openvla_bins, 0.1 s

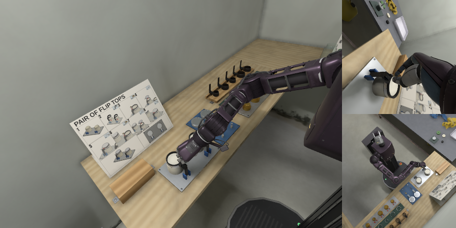R 51 182 689, -20 52 83, -75 47 -47, 0, tips 13 30 104, 14 46 105, 5 36 59, -8 34 53, -18 34 47. Base. Camera 1512, -12 -75 -65

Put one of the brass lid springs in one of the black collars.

128 128 128 128 128 128 2 128 128 128 128 128 128 128 128 128 128 128 128 128 128 128 128 128 128
